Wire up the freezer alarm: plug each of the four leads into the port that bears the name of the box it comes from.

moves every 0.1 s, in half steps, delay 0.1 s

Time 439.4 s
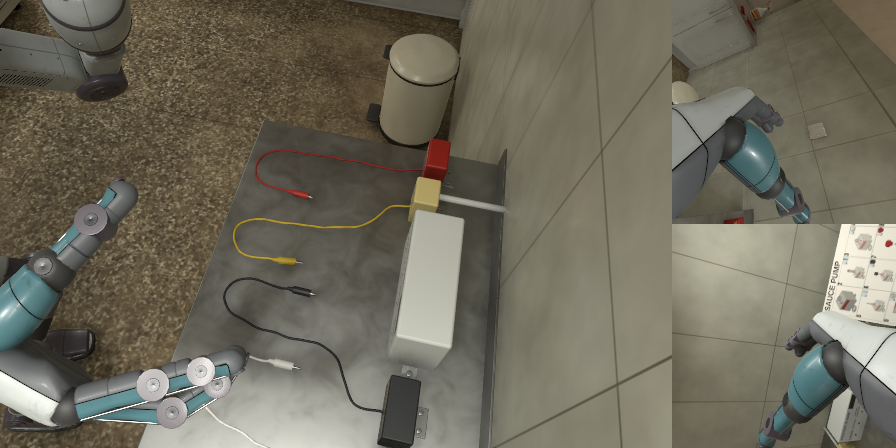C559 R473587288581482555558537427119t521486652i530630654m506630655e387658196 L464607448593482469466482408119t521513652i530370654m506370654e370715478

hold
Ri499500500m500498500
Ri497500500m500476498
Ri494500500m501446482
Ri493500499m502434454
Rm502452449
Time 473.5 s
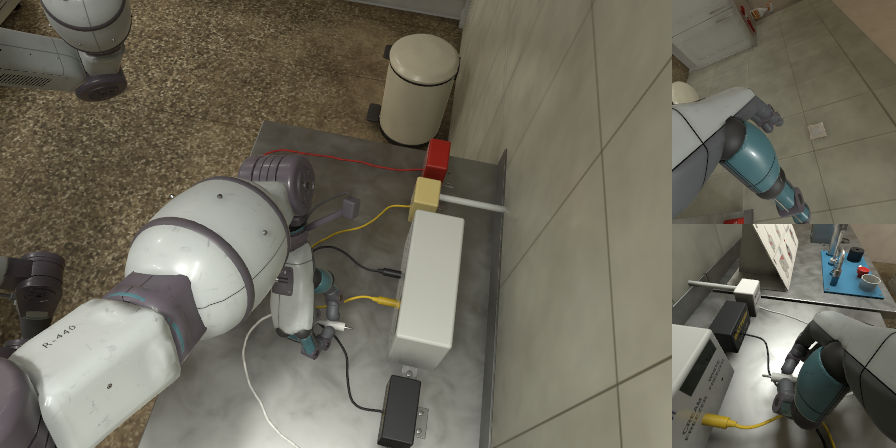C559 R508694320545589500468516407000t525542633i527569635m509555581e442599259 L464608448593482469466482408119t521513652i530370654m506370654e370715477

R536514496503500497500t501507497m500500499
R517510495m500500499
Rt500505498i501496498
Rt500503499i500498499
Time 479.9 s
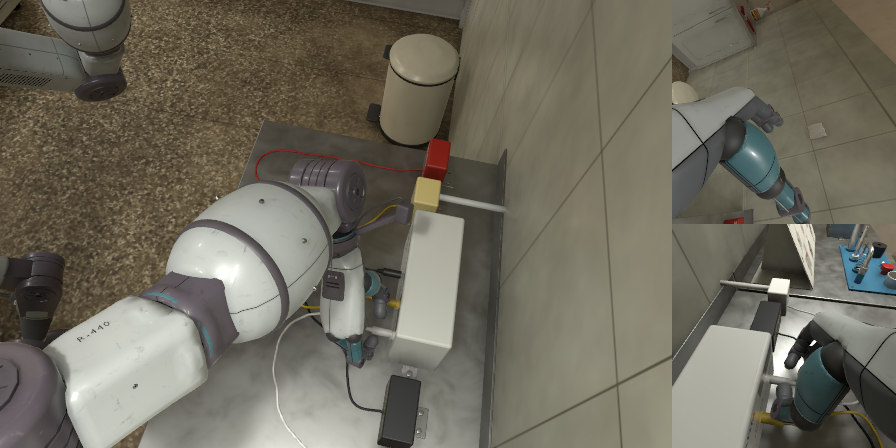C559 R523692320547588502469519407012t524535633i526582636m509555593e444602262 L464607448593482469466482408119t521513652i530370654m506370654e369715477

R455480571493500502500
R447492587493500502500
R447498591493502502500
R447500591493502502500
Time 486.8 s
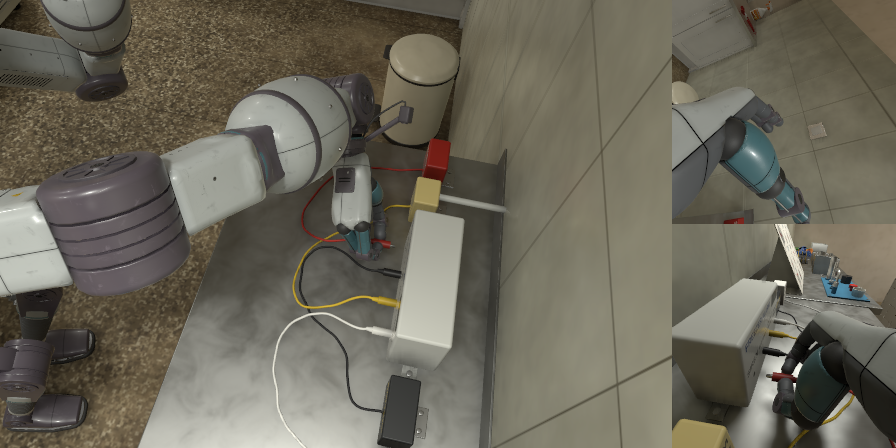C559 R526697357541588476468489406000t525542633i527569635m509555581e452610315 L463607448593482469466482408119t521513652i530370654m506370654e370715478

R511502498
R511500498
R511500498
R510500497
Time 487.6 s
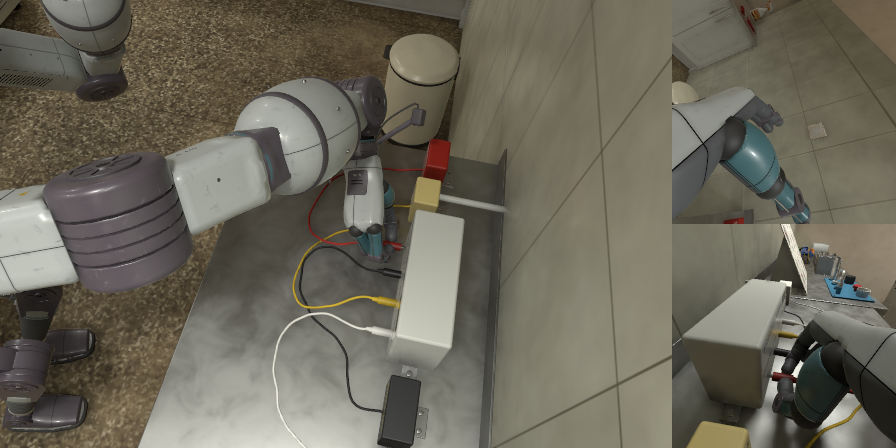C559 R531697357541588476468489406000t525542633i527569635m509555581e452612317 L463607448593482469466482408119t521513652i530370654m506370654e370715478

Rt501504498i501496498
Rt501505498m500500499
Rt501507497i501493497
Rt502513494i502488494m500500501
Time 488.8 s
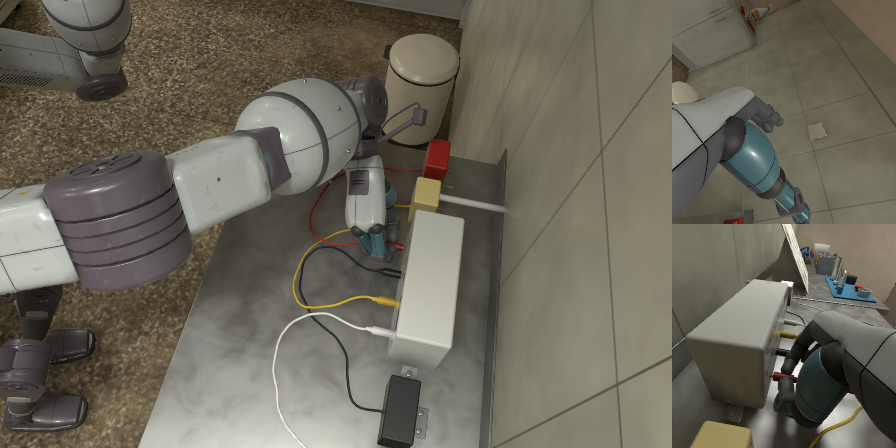C559 R532697357541588476468489406000t524543633i528569636m509556579e452612317 L463607448593482469466482408119t521513652i530370654m506370654e370715478

R515502495
R515502493
R515502493
R515502493
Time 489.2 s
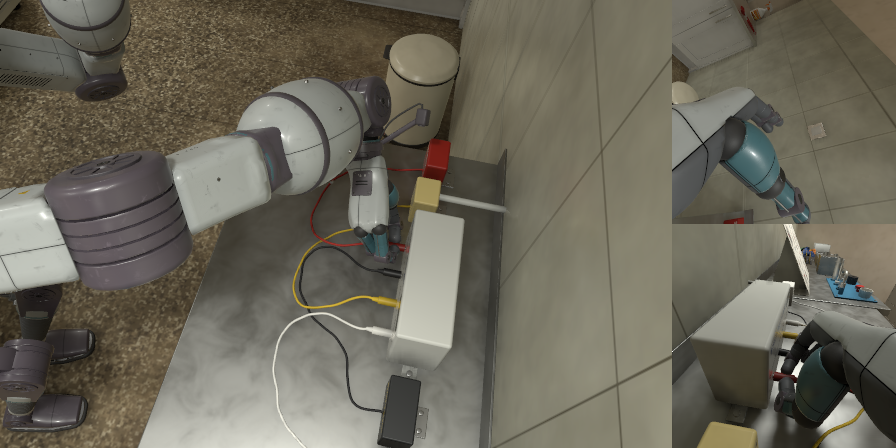C559 R533697356541588476468489406000t523544633i528569636m509556579e452613317 L463607448593482469466482408119t521513652i530370654m506370654e370715478

R517502494
hold
R515502493t505520489i504479486
hold
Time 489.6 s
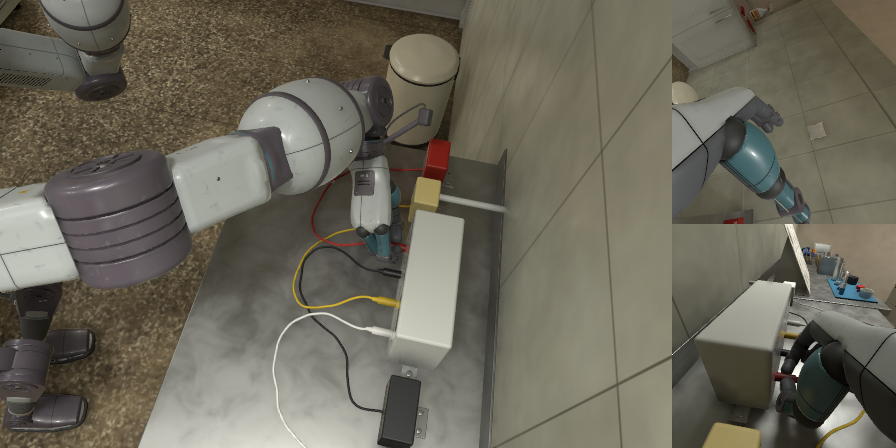C559 R534697356541588476468489406000t521544633i528569636m509556579e452614318 L463607448593482469466482408119t521513652i530370654m506370654e370715478

hold
R508504495500500500500
R504504495
R500502496
R497502497
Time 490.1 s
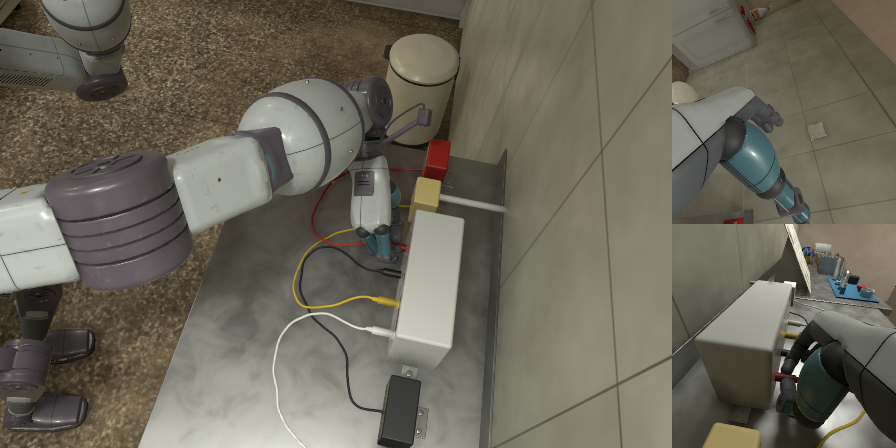C559 R534697356541588476469490406000t521544633i528569636m509556579e452613317 L463607448593482469466482408119t521513652i530370654m506370654e370715478

R497502497
hold
hold
R500500500500500500500
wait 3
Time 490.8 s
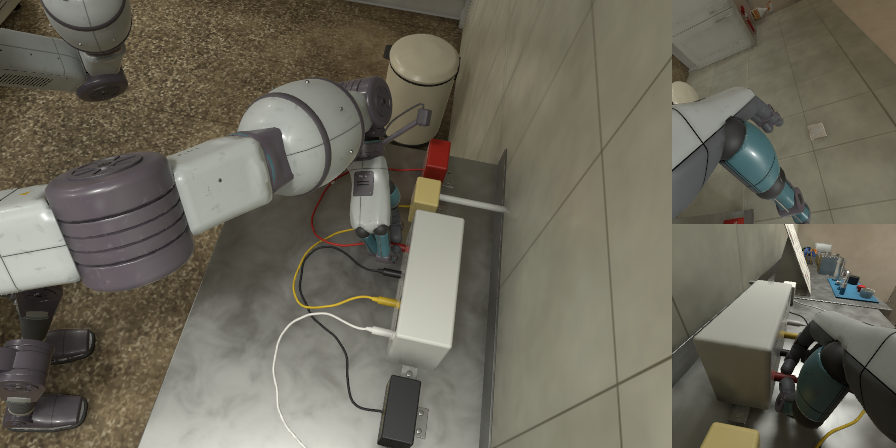C559 R534697356541588477469489406000t522544633i528569636m509556579e452613317 L464607448593482469466482408119t521513652i530370654m506370654e370715478

R500500500
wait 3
Rt503515493i503485491
Rt501504498i501495498
Rt500499500i501500500
Ri500501500
Rt500499500i500501500
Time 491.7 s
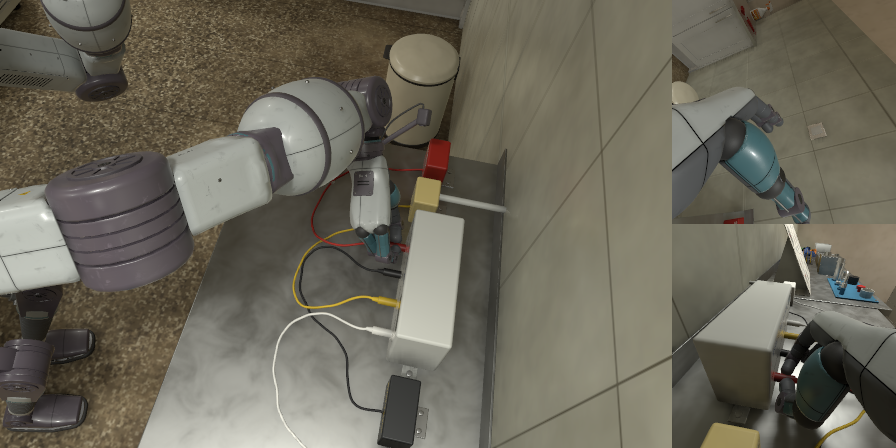C559 R534696356541588476469489406000t522543633i528569637m509556579e452613317 L463607448593482469466482408119t521513652i530370654m506370654e370715478

Rt500499500i500501500
Rt500497500i500504500
Rt501492500i499510499m500499505
Rt502491500i498513498m500498509
Rt502494500i499508499m500498509
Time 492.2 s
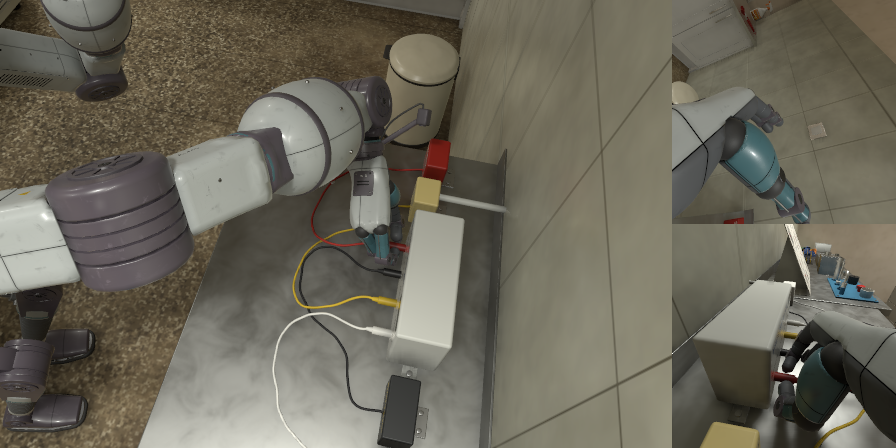C559 R534697356541588477469489406009t522537633i527577636m509555582e452613317 L464607448593482469466482408119t521513652i530370654m506370654e370715478

Rt501499500i499502500m500500507
Rt501502500m499500505
Rt500502500
Rm500500502
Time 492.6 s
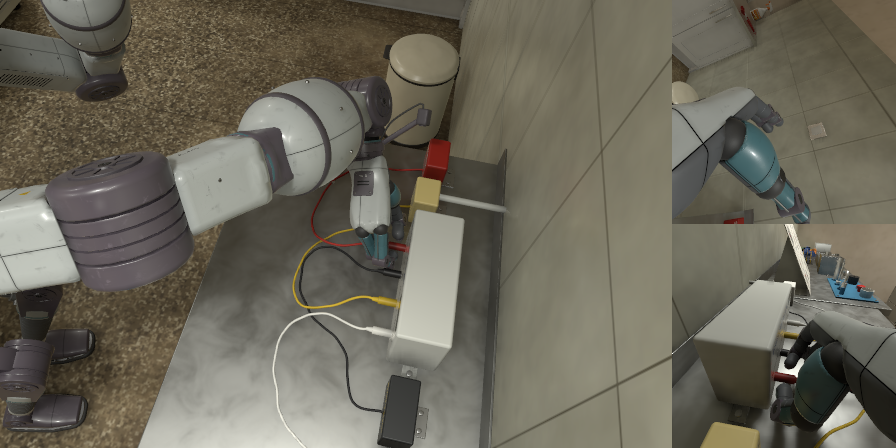C559 R534697356541588477469489406013t524534633i526581635m508554591e452613317 L463607448593482469466482408119t521513652i530370654m506370654e370715478

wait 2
R494486500
R485470499
R476450502
R464440506503502499500
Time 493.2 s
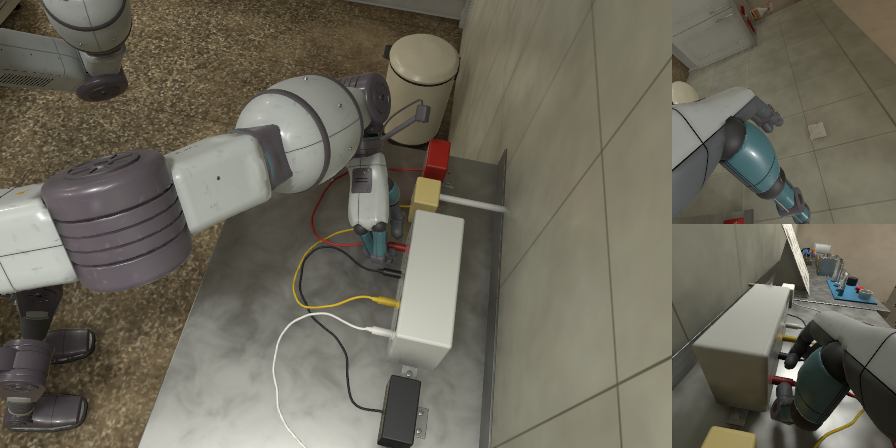C559 R532694356541588476469489406012t524535633i526581635m509554592e451610316 L464608448593482469466482408119t521513652i530370654m506370654e370715478

R447432510503502497500
R431432513505500498500
R420432515506500496500
R418434515506500496500
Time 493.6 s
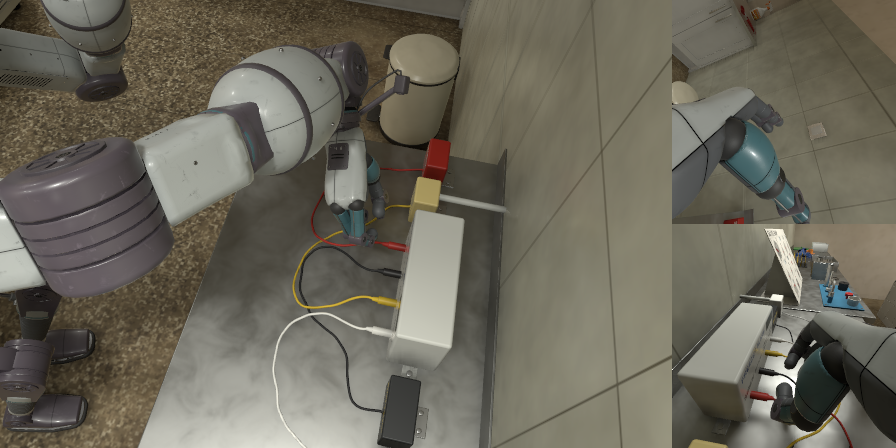C559 R522680359544587479468493405012t524535633i526581635m509554592e449599310 L464608448593482469466482408119t521513652i530370654m506370654e370716478

R422442514506500496500
R433450514505502498500e482454479
R449462511504502500500
R463474508
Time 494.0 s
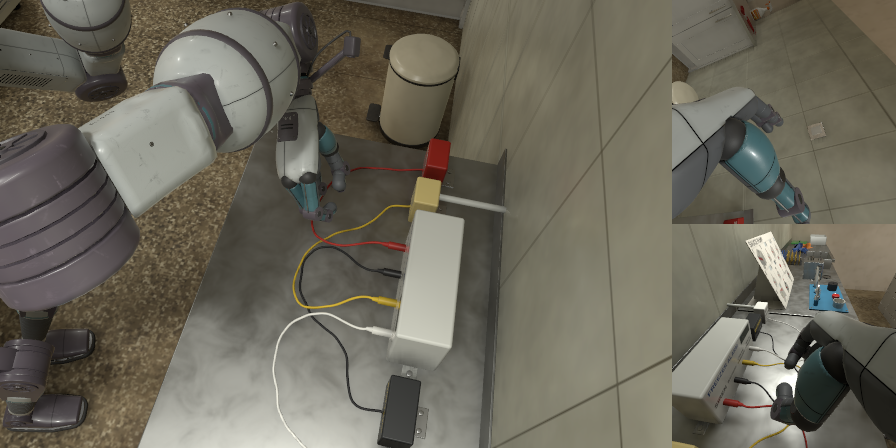C559 R505667362548586483468498405012t524535633i526581635m509554592e446587303 L463607448593482469466482408119t521513652i530370654m506370654e370716478

R480488503502500501500
hold
R500500500
hold
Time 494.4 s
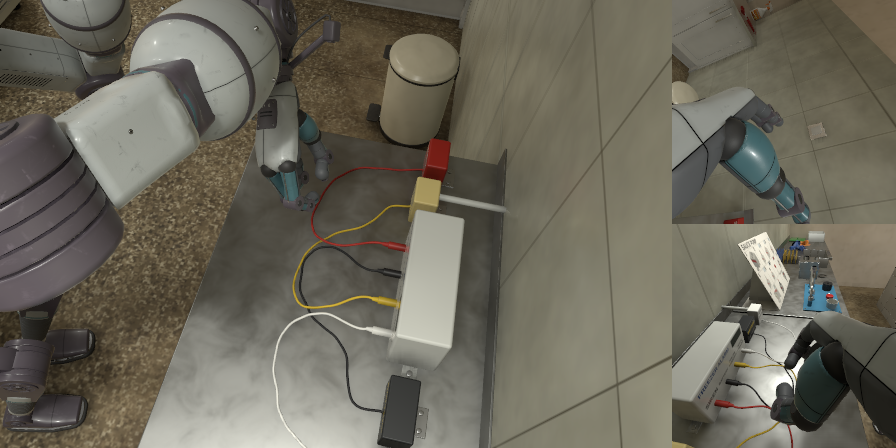C559 R500663363548586484468500405012t524535633i526581635m509554592e444584301 L463607448593482469466482408119t521513652i530370654m506370654e370715478

hold
hold
hold
hold
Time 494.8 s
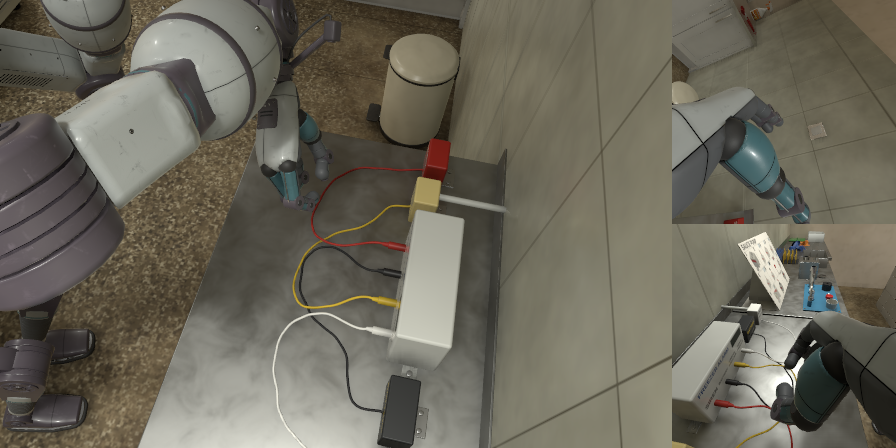C559 R500663363548586484468500405012t524535633i526581635m509554592e444584301 L463607448593482469466482408119t521513652i530370654m506370654e370715478

hold
hold
hold
hold
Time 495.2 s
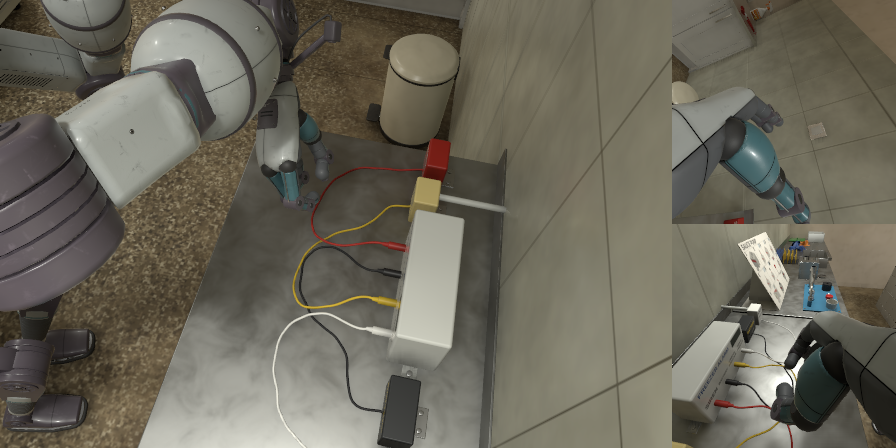C559 R500663363548586484468500405012t524535633i526581635m509554592e444584301 L464607448593482469466482408119t521513652i530370654m506370654e370715478

done
